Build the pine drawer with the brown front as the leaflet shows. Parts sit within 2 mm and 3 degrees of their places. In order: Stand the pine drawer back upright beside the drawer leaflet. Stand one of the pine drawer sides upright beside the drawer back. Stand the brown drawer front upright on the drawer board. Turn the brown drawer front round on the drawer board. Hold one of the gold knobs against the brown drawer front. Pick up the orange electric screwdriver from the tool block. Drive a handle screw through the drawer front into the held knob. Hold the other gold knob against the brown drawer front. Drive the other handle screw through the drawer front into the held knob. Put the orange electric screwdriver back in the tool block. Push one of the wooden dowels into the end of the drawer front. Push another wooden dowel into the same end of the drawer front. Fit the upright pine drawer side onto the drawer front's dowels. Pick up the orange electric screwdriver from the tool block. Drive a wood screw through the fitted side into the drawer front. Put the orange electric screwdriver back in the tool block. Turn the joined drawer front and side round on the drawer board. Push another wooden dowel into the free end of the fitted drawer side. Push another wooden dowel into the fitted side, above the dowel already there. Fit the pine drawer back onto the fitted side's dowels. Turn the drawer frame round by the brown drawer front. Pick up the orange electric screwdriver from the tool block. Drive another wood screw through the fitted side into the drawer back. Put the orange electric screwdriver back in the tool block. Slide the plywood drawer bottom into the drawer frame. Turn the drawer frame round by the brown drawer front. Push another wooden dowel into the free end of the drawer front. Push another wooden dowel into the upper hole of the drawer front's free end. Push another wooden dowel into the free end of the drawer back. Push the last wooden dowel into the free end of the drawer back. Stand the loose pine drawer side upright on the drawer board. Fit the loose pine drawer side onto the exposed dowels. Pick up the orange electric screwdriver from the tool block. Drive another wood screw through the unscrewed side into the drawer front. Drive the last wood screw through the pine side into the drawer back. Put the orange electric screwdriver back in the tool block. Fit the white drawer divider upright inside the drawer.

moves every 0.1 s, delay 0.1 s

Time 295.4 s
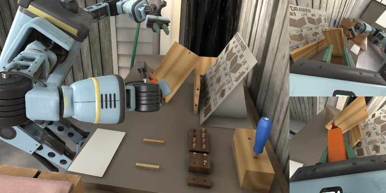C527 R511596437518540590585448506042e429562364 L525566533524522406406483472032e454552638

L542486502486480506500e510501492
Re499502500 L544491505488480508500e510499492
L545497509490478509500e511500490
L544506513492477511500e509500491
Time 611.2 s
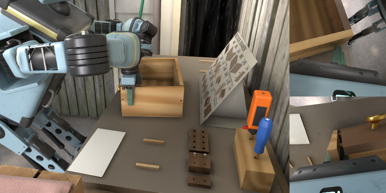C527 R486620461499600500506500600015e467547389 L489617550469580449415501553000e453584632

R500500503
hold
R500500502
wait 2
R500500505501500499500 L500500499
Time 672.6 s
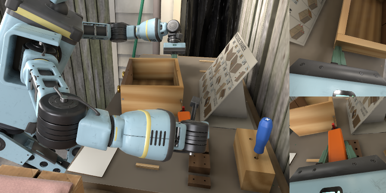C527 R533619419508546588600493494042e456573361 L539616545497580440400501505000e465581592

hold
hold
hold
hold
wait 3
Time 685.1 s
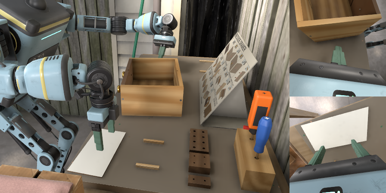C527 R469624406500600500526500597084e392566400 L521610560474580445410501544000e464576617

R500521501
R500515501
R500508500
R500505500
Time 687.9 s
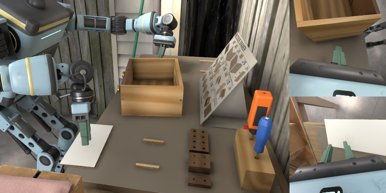C527 R453623402505593464490536593028e380564396 L521610560474580446410501544000e464576617

R490498474476481504500
R490496476477481505500
R490495479477481507500
R490494481477481508500
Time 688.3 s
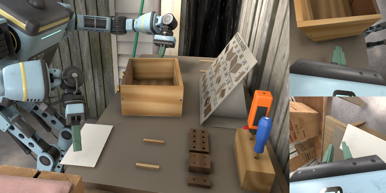C527 R449622391513576437463563568027e374565395 L521610560474580445410501544000e464576617

R490493483477482509500
R490493485477483510500
R490493488477483511500
R491493491477483511500
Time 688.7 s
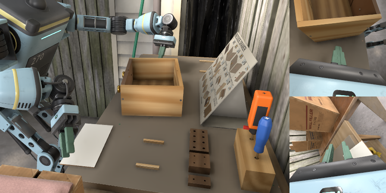C527 R444619384524554419439573531027e368567393 L521610560474580445410501544000e464576617

R492493493477483512500
R492494494477483513500
R493494496477484513500
R493494498477485513500
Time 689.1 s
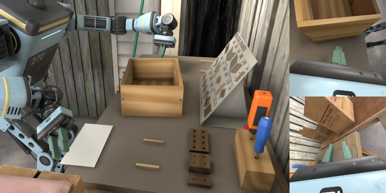C527 R441616381537531413423563490027e360569393 L521610560474580445410501544000e464576617

R493495500477485514500
R493497502477485514500
R493498504477486514500
R494499506477486514500
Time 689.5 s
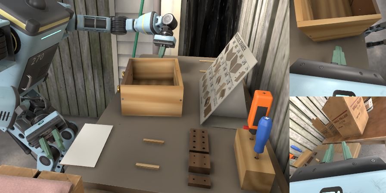C527 R438614381553512416419536454027e353570393 L521610560474580445410501544000e464576617

R494500508477486514500
R494500509476486513500
R494502510476486513500
R494503511476487513500
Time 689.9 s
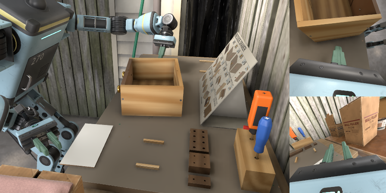C527 R435614385568497427427499431027e345570394 L521610560474580445410501544000e464576617

R494504512476487513500
R494506514475486513500
R494507515475487512500
R494508516475487511500
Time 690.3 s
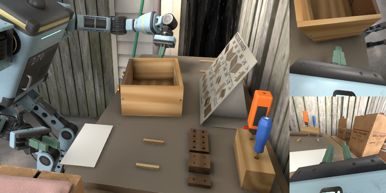C527 R432616390583489445446460426027e339569395 L521610560474580445410501544000e464576617

R494510517475486511500
R492511518475486510500
R491512519474486509500
R491513519474486509500
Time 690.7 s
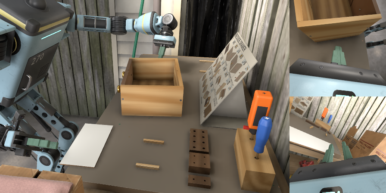C527 R429621398594487468469427439027e335567396 L521610560474580445410501544000e464576617

R491514520474486508500
R490514520474486506500
R489515521474485506500
R490516521475485506500
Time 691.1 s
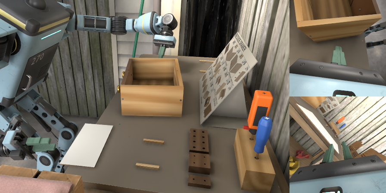C527 R425627406599491493489406468027e334566396 L521610560474580445410501544000e464576617

R496515519477486505500
R505513518480488504500
R518508513488493503500
R526503508
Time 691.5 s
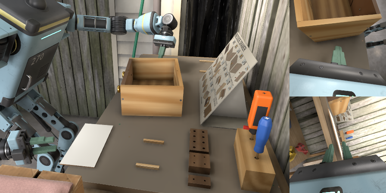C527 R425633414599500514500400498027e334566396 L521610560474580446410501544000e464576617

R520499504
R507499501500500500500
hold
hold
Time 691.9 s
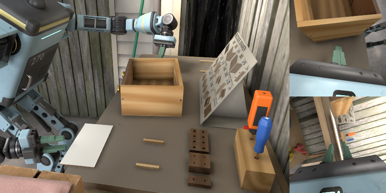C527 R432633416599501515501400500027e338568395 L521610560474580446410501544000e464576617

R500500500
hold
R501500500
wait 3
R509501500499501500500
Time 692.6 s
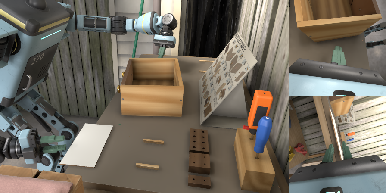C527 R432633416599501515501400500027e338568395 L521610560474580446410501544000e464576617

R517501501499502500500
R519500502
R516500501
R514500501
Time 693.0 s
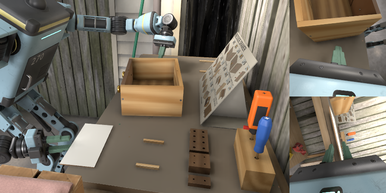C527 R438633416599501513501400500027e342570394 L521610560474580446410501544000e464576617

R513500502
R513500502
R512500502
R507500501
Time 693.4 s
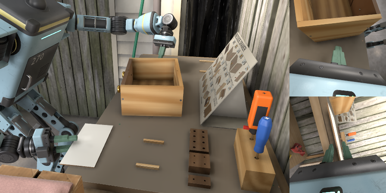C527 R443633417599501513501400501027e345572394 L521610560474580446410501544000e464576617

hold
hold
hold
hold
R500500500500501500473
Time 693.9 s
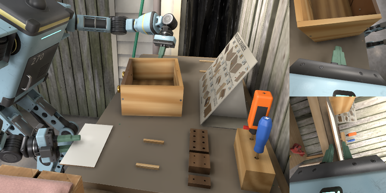C527 R445633417599501513501400501027e346572394 L521610560474580445410501544000e464576617

hold
hold
hold
R500493500 L498491495498498501500
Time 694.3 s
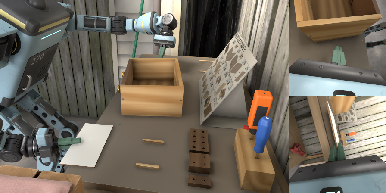C527 R445633417599501512501400501003e346572394 L521610560474580446410501544000e464576617

R500482500 L493475486494493502500
R500469500 L490463479491490502500
R499458500e470484505 L489460478490489502500
R503451497500500499500e468486506 L489459478490489503500
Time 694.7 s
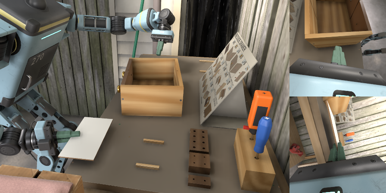C527 R445624417599501512501400500003e342569394 L518599554478574436406502535000e463577621

R509448493502502497500e475491507 L489460478490489503500
R517448488504505496500 L490459477490489503500
R523452484506507495500 L490461477490489503500
R528454481508508493500 L491459478490489503500e498495507
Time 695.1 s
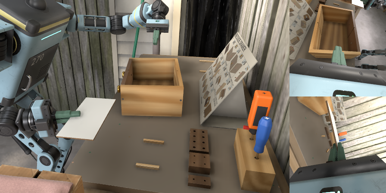C527 R450602413600497508497400496003e331565397 L513582544487563423402502518000e461577626

R530456479509509493500 L490460479490489503500e499493506
R532457477509510493500 L492469483492492502500
R532459477509510493500 L496485492
R535462476511511493500
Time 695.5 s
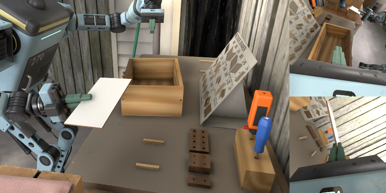C527 R463583404599487493486402484003e337565395 L509567536496553415400500504000e461575628

R538466475512513492500
R540473474513514492500
R541483474515515493500
R541491476517516493500
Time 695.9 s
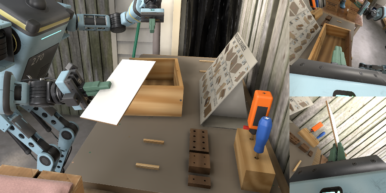C527 R480570393594479472471409471003e352568393 L510567536496552415400500504000e461575628

R540497479517516494500e555503505
R538499484518516496500e555501509
R536499489519515497500e552499512
R533500496519514499500
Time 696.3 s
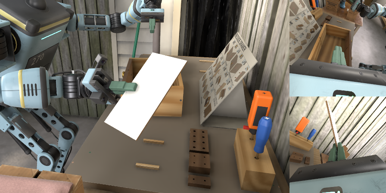C527 R497568385583483446456421457003e375569395 L510567536496552415400500505000e461575628

R531499502519514500500
R529497509520513501500
R527495517521511503500
R524492526522509505500
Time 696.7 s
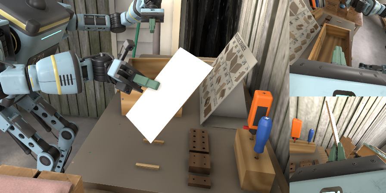C527 R510568386570502429447436445003e396568402 L510567536496552415400500505000e461575628

R521490534522507506500
R517489541521505508500
R514489547520503509500
R510488552519502509500
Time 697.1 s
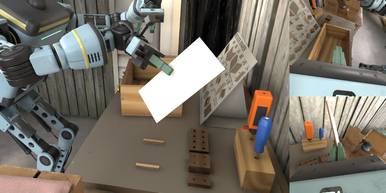C527 R519563401562532428447450432003e413562414 L510567536496552415400500505000e461575628

R506488554518500510500e526479532
R502488555517498510500e521478531 Le500501500
R500488555516497510500
R497489555514496510500
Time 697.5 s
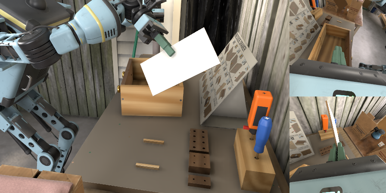C527 R521558425555559441453463420003e424554427 L510567536496552415400500505000e461575628

R495489555513496510500
R493488555513495510500
R490488556512494510500
R487488555511493509500
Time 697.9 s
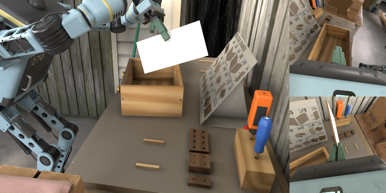C527 R519553449549577458464474410003e430547441 L510567536496552415400500505000e461575628

R485488554511493509500
R484487553510492510500e501478525
R482487553509491510500e498473523
R481487553509491509500e498476523
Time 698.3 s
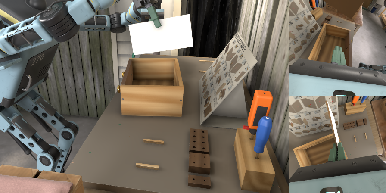C527 R513548472540588476478484404003e433540452 L510567536496552415400500505000e461575628

R481489553510491509500e498481524
R484500550509492509500e502491524
R490514545508493508500e505504519
R499530533506494506500
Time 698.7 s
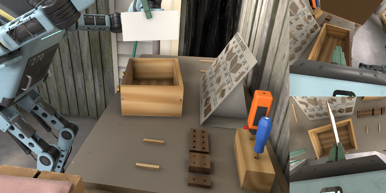C527 R505546495530595493492496400003e433532462 L510567536496552415400500505000e461575628

R507542516503497503500
R511546504
R510543500501500500500
R507536500
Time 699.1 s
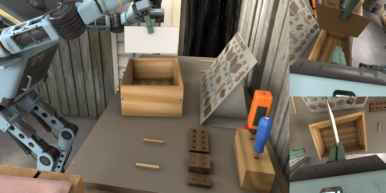C527 R508563501526596498496500400003e436541463 L510567536496552415400500505000e461575628

R503529500
R501519500
hold
hold
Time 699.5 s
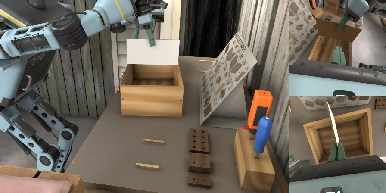C527 R510574501526596499496500400003e438549460 L510567536496552415400500505000e461575628

hold
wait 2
L500500499
hold
hold
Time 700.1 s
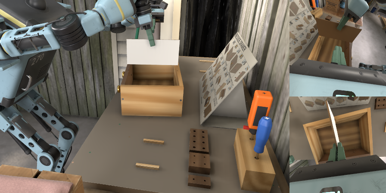C527 R510574501526596499496500400003e438550460 L510567536496552415400500505000e461575628

hold
R500506499500500501500
R500511499501501502500
R500511499501501502500 L501500500
R500507500
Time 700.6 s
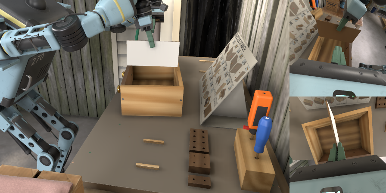C527 R509576501525597499495500400003e438551460 L510567536496552415400500505000e461575627

R500504500
hold
hold
hold
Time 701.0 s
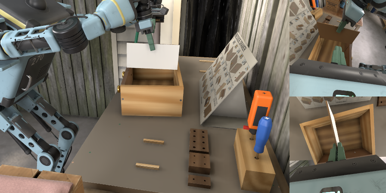C527 R510578501524597500495501400003e438552459 L510567536496552415400500505000e461575627

hold
R501501501
R501502501
R500502501
R500502500
hold
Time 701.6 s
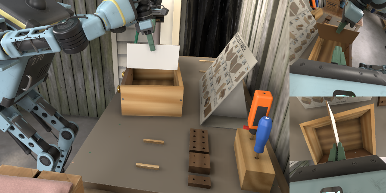C527 R510579501524597500495501400003e438553460 L510567536496552415400500505000e461575627

R500501499
hold
hold
R500500499
hold
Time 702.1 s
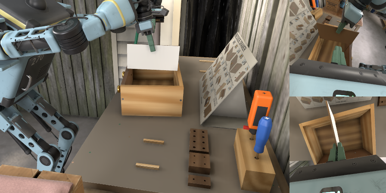C527 R510580501524597500495501400003e438553459 L510567536496552415400500505000e461575627

R500500499
hold
R500501500
R500501501
hold
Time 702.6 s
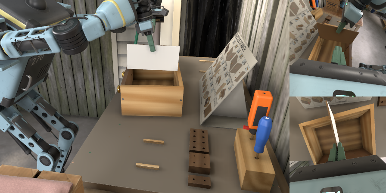C527 R510580501524597500495501400003e438553459 L510567536496552415400500505000e461575627

R499501501
R500501500
R501502500
R502502500
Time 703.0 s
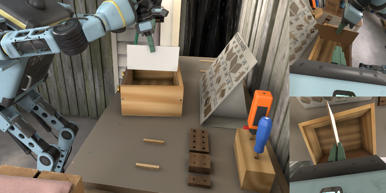C527 R510580501524597499495501400003e438553459 L510567536496552415400500505000e461575627

R502503500500501499500
R500503500
R500502500500500499500
R500501499
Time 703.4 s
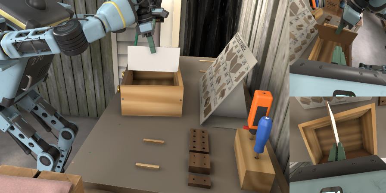C527 R510581501525597499494501400003e438554459 L510567536496552415400500505000e461575627

R500501499499498499500
hold
hold
R500500500500500500500
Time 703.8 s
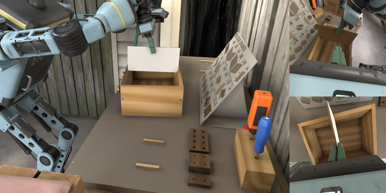C527 R510582501526597499495501400003e438554458 L510567536496552415400500505000e461575627

R500500500500501500500
R500499501
R500499501500501500500
R500499501500501500500
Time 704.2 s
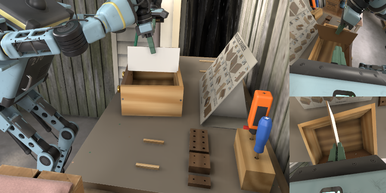C527 R510582501525597499494501400003e438554459 L510567536496552415400500505000e461575627

R500500502500502500500
hold
hold
R500500500501500500500
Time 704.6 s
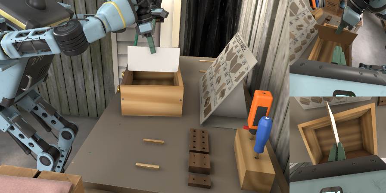C527 R510582501525597498493500400003e438554459 L510567536496552415400500505000e461575627

R499501499
R499503499501499499500
R499503500500499498500e500500495
R499502500e499499496
